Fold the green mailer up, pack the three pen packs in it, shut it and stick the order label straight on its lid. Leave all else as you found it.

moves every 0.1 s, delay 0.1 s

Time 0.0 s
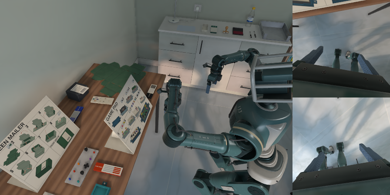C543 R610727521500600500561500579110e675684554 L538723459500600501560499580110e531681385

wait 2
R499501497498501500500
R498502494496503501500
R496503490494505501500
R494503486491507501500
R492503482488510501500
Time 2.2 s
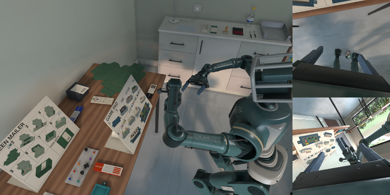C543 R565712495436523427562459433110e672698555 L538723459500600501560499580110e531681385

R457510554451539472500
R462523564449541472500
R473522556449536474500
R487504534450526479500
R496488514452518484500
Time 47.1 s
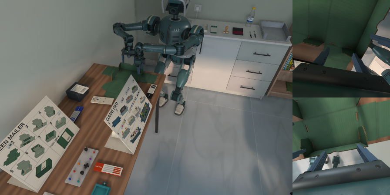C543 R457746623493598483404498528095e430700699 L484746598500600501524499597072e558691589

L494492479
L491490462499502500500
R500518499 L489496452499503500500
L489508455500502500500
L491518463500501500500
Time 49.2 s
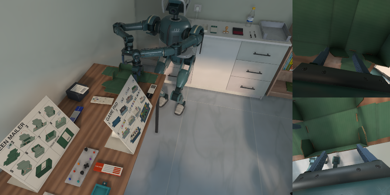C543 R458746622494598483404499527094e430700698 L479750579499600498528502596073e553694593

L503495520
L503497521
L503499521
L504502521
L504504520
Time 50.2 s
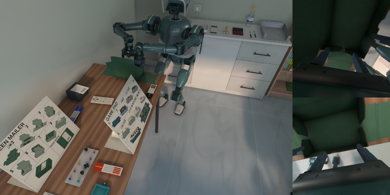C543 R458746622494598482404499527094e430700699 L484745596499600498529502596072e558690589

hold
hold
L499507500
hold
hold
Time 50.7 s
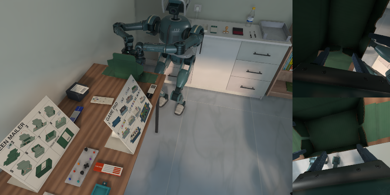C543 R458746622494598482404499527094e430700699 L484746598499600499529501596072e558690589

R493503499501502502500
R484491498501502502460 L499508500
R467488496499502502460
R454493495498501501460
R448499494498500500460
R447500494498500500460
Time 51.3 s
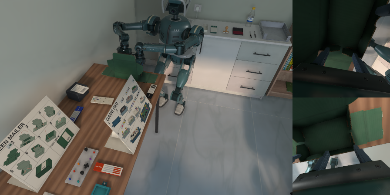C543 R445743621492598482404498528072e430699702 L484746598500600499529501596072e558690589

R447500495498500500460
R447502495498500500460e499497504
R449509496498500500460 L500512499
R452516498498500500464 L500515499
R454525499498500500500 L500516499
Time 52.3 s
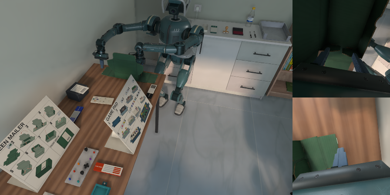C543 R397756622493597475404500528000e430704703 L484746598499600499529501596071e558690589

hold
hold
R499502499
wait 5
R499503498
hold
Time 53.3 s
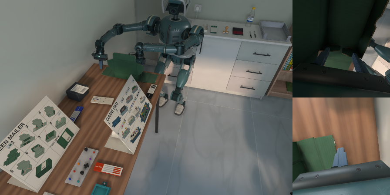C543 R395757622493597475404500528000e430704703 L484746598499600499529501596071e558690589

hold
hold
R502512497
R505521496
R508517496500499500500
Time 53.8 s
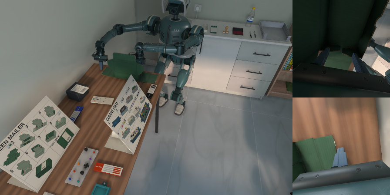C543 R396760621493597475404500528000e430705703 L484746598499600499529501596071e558690589

R509506496
R510504496
R508502497500500498500
R506498497499500494500
R506495497498499490500
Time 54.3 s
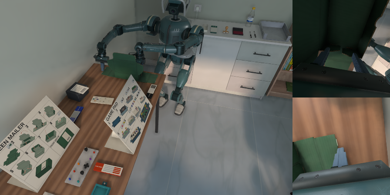C543 R398761621492596475404499528000e430706704 L484746598500600499529501596071e558690589

R507491496497499486500
R508489495496499482500
R511487494495499480500e501499491
R513488494495499480500e501499490
R516490493495499480500
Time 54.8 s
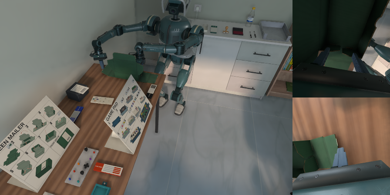C543 R400755620518593467408527527000e430706701 L484746598500600499529501596071e558690589

R520494492496499481500
R521497490496499482500
R518499490496499484500
R515505489497499486500
R512509489498500488500
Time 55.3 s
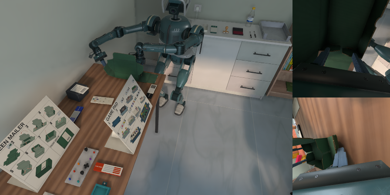C543 R409752617545580460420556523000e431708696 L484746598500600499529501596071e558690589

R510513487498500493500
R503514488498501500512
R499506492497503505500
R501496495495504507527
R506486496493507508500
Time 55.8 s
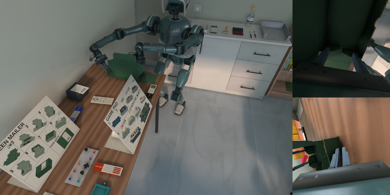C543 R411756612546577455423559522013e432712694 L484746598500600499528501596071e558690589

R512481495491508508525
R520481494489508506500e495493539
R525485493489508505510
R530490493490507505500
R533495492491506507500
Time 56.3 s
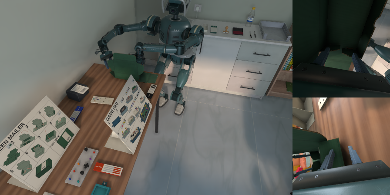C543 R420746609528572436418552524045e430709713 L484746598499600500528501596071e558690589

R531500492493505510500
R525503493495503512500
R514503495498501508500
R506503498
hold
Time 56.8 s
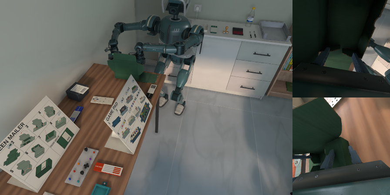C543 R432745606511568428412541525045e430708720 L484746598499600500528501596071e558690589

R500503499
hold
R500503499501500500500
hold
hold
R503509493502499507495
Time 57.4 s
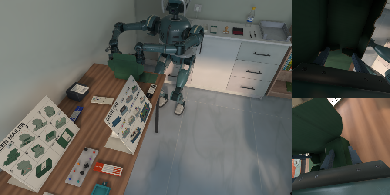C543 R433745606511568428412541525045e430708720 L484746598499600500528501596071e558690589

R505516489503498515489
R502518492504498518500
R498517497505499518491
R496518498505500518500
R496520499505500517490
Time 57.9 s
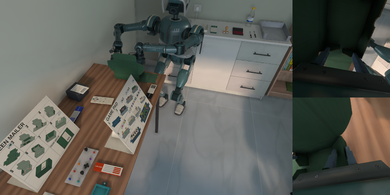C543 R433750604492573432404513525027e430709715 L484746598499600500528501596071e558690589

R494520500504500510493
R495521500503500503494
R494524500
R493527500e500502497
R494532498e501506494
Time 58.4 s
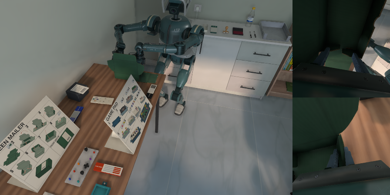C543 R433753604484572432403501524020e430710714 L484746598499600500528501596071e558691589

R493536498504502500490e501508494
R493536498505502500500e502510491
R493536498505502500506e502511492
Re502510491
R494537497
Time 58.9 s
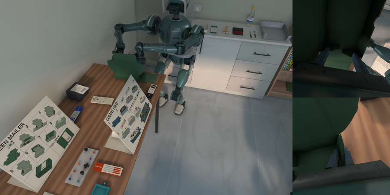C543 R433753604484570431403501523019e430709714 L484746598499600500528500596071e558691589

R493539497
R493542496
R493545496
R493547497508503499500
R497505497501500499500 L497504497501500499500
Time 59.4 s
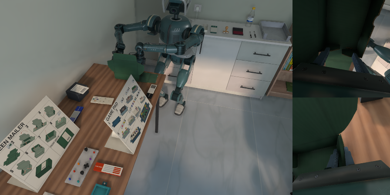C543 R433753603484569429403501522020e430710714 L484746598499600500528500596071e558691589

hold
hold
hold
hold
R496513499506500501504 L500508501
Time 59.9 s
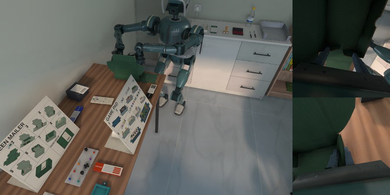C543 R432753602486569429402502522019e430710714 L483745597499600501527499596072e558691589

R494521498510500502490 L500510501
R494527499
R494533501 L499511500
R494536500
R494538500
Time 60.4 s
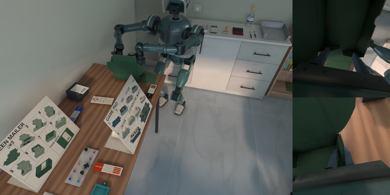C543 R432753601487570430402502520019e430710713 L484745597499600501527500596072e558691589

hold
R494539500
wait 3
R497523498509501503510 L498512500
R499511497509499505500 L498512500500501499495
R499506495506499507500
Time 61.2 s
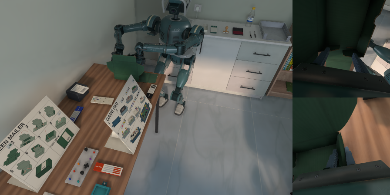C543 R432756601487574434402500520028e430710712 L484745597499600501528500596071e558691589

R499500498502500506486
R498503500501501500500
R497503500500501495490e499495503
R496505500500501494490
R496503501500501495491
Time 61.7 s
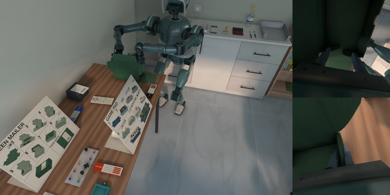C543 R431756600487574434402500519018e430710710 L483746597499600500528500596066e558691589

R496503500501501497491
R497503500501501499493
R498503500501500501493
R499503500500500501494
R499503500500500501494
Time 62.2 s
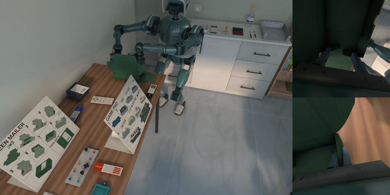C543 R431755600490575434402504519011e430709710 L483746597499600500528500596066e558691589

R499503500501500500494
hold
hold
R498505500501500504500
R497507499501500506510
R497508499501500505504
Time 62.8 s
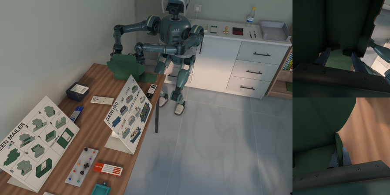C543 R431756600488575434402501519011e430709710 L483746597499600500528500596066e558691589

R498508499501500501500
R499508499
R498513499
R497516498
R497519498500500500485
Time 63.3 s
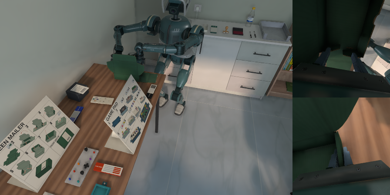C543 R430758600487575435402499519015e430710709 L483746597499600500528500596066e558691589

R497520498
hold
hold
R497520498500500500508
hold
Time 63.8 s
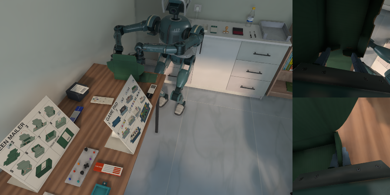C543 R430758600487575435402499519008e430711709 L483746597498600500528500596066e558691589

hold
R498517497
hold
R498519496
R497522495
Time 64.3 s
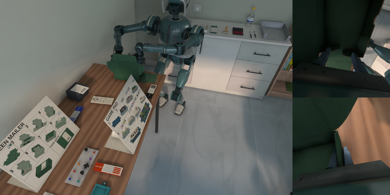C543 R430759600487576436402498519017e430711708 L483746597499600500528500596066e558691589

R497525495
R497527495
hold
R497527496498501499500
hold
